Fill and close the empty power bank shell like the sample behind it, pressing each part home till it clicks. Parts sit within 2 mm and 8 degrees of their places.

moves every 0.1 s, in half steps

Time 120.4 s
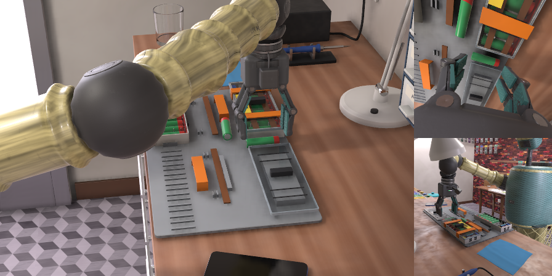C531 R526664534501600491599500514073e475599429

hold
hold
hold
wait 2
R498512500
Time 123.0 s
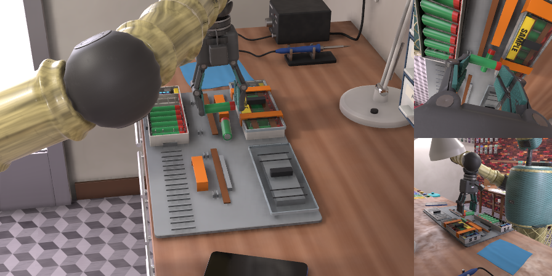C531 R502659551506600495599495514064e473592435

R413500564507500497500e493484535
R412500562506500499500e494484540
R414502562506500499500e494486542
R421502557507500497500e494488542
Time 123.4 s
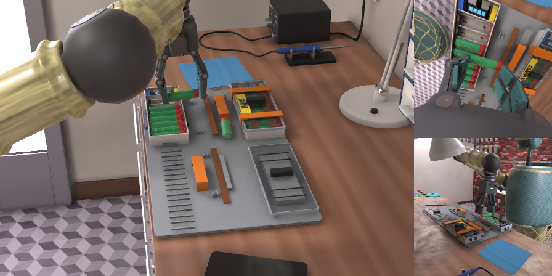C531 R483659564508600499599492514064e471588444

R431506549e494492540
R452510535504500499500
R474514519
R491510506
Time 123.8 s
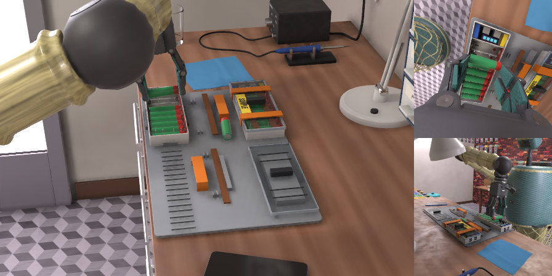C531 R474661571509600502599491514064e470586450

hold
hold
R500500500
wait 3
R500510500
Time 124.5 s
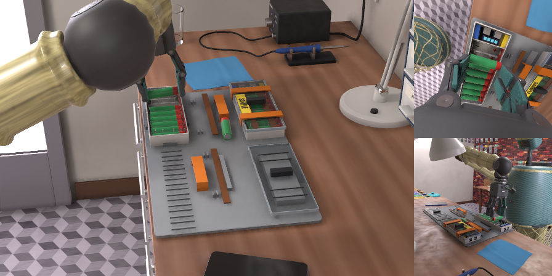C531 R474662571509600502599491514064e470587451

R500520500
R498520500
R496512499
R498510500498500508500e510522502
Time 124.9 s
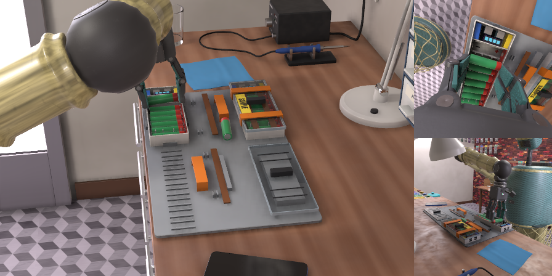C531 R474665571509600502599491514064e471588451

R504512501497500516500
R504512501497500514500
R502506500499500506510
R498500500500500502506
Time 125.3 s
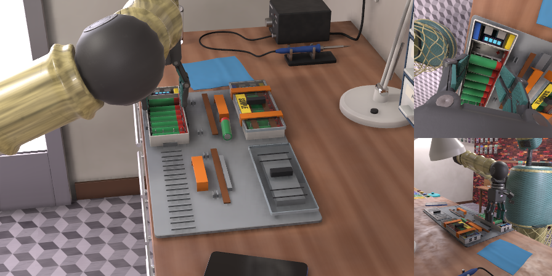C531 R475667571501600500599499514069e473593451

R500500500
hold
hold
R498494500
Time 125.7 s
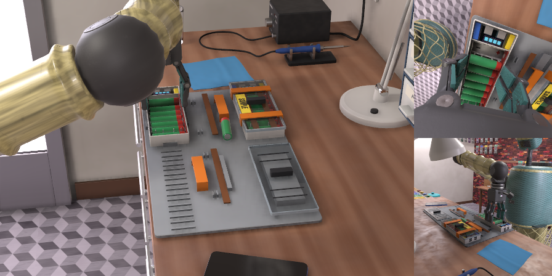C531 R475667571500600500599500514070e473593452

R500490500500500500460
R500492500500500500460
R500498500500500500467
hold
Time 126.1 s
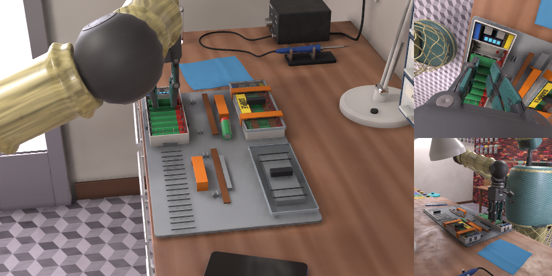C531 R475666571500600500599500514026e472592451

hold
R499504504
R499510506498500500500
R499516504
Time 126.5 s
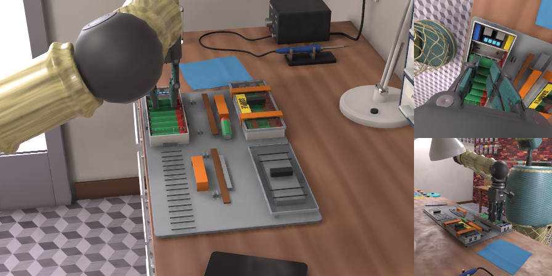C531 R475666571500600499599500514026e472592452

R500522502
R500530500e507518504
R500530500
R500532500
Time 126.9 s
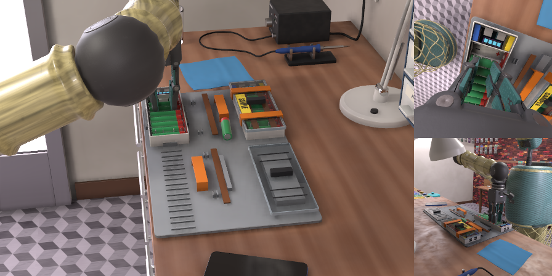C531 R475668571500600500599500514026e473593452

hold
hold
R500522500
R500510500
R500494500
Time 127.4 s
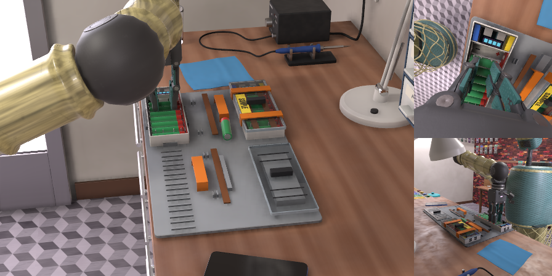C531 R475668571500600500599500514026e473593452

R504478501e496492501
R522468504e498494502
R544470507e499498506
R573484513e503510513
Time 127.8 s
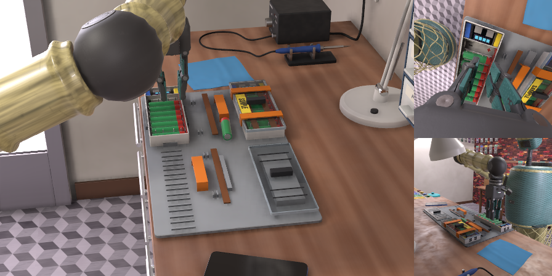C531 R481662572500600499599500514026e472592453

R594494517e508524522
R600500518502500498500e507524524
R591504516e505522526
R563508511e504518519
